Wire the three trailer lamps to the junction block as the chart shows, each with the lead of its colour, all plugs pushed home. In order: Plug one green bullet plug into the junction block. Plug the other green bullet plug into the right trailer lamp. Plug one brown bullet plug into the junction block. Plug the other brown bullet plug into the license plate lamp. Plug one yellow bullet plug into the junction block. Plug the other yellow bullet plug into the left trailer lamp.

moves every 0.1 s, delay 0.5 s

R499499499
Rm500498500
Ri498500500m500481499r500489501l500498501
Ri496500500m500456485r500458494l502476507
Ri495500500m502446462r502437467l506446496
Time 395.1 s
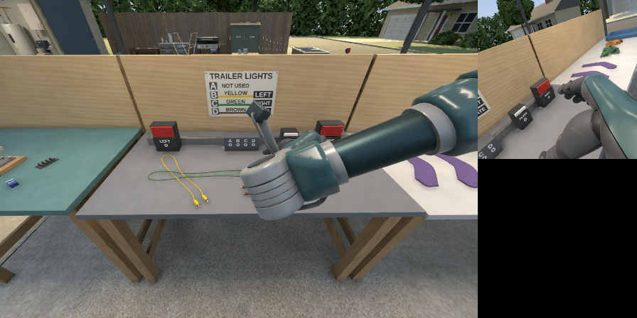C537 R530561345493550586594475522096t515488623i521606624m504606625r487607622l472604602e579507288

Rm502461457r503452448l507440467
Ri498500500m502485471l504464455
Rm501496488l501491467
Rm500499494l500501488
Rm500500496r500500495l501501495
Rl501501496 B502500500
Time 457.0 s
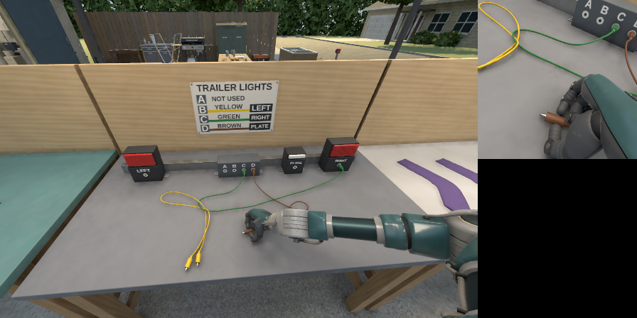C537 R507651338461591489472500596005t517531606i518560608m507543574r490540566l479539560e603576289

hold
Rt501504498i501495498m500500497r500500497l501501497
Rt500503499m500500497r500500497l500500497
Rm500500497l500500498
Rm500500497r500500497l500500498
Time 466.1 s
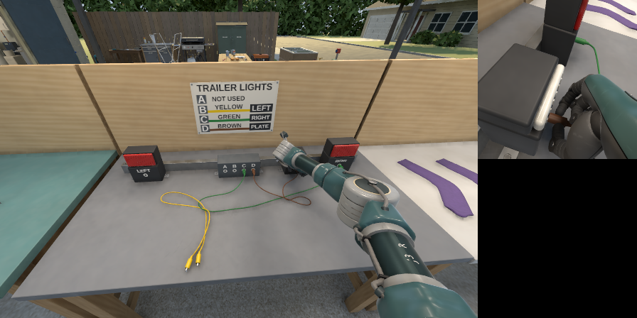C537 R567641412499591540600500504004t514533606i518560609m507545563r490543556l478542551e566579313

R499496495t500497500i499503500m499501504r500500502l500500503
R500491489500502500500t500497500m500501503r500500502l500500502
R501484482500506500500r500500502
R501477474501511500500r500500502
R500473469502514500500r500500502l501500501
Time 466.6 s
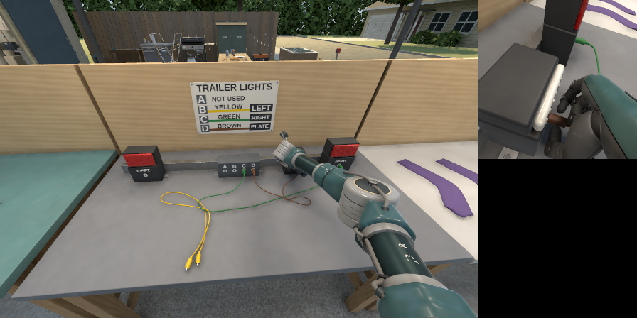C537 R567641412499591540600500504009t517529607i518564608m506542571r490541562l478540556e566579313

R500472466502516499500
R499475470502515499500
R499480477501513500500l500499501
R499488486501510500500
R499495493
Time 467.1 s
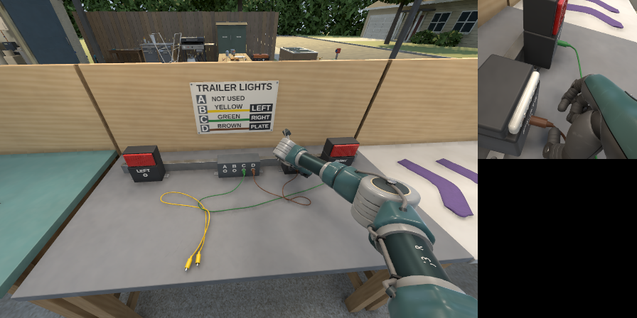C537 R568633402504591542600500491014t517526607i517567608m506543574r490541565l478540559e575576310

hold
R499499499
hold
R499499494499504500500
R499499485498511501500e496499502
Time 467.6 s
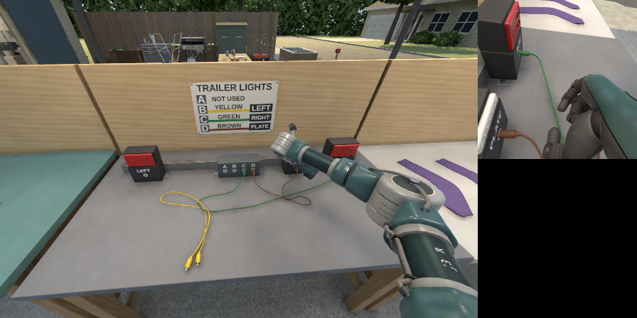C537 R568625393513589543596500472014t517526607i517567608m506543574r490541566l479539560e579573309

R499499478497516502500e496494503
R500498475497518501500e496491504
R500498480498515501500e496494504
hold
hold
hold
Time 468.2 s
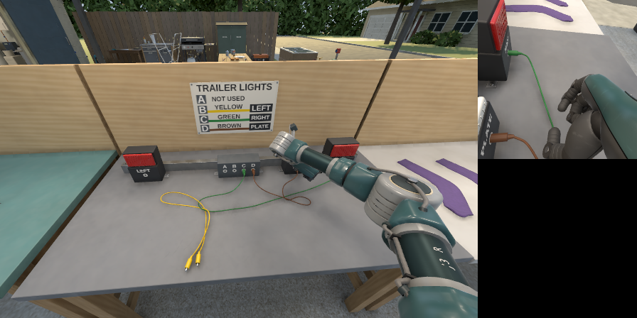C537 R568625389516590540593500463014t517526607i517567608m506543574r490541566l479539560e578573309

B501502500
R499499498 B502508500
B504518500
B506530500
B508540500
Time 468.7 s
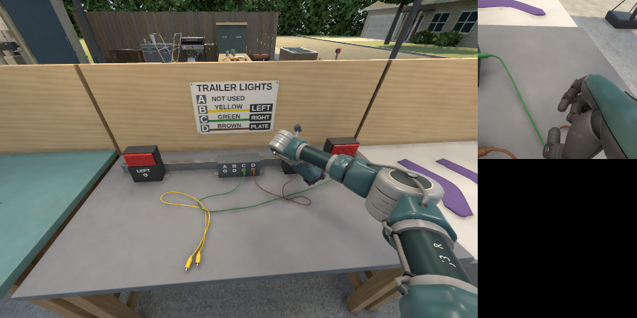C537 R569624383521591535585500448014t517526607i517567608m506543574r490541566l479539560e578570310

B510548500
B512555500
R501500499 B513561500
B514565500
B514568500
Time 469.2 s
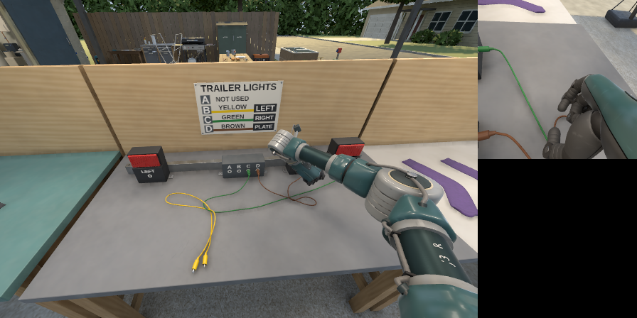C537 R568624383521591535586500448014t517526607i517567608m506543574r490541566l479539560e576570310

B515570500
B515571500
B515570500
B514567500
B513563500
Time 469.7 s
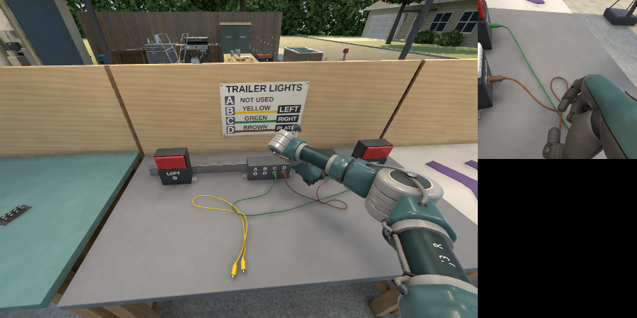C537 R568624383521591535586500448014t517526607i517567608m506543574r490541566l479539560e581570309

B512558500
B511551500
B509542500
B507533500
B505524500
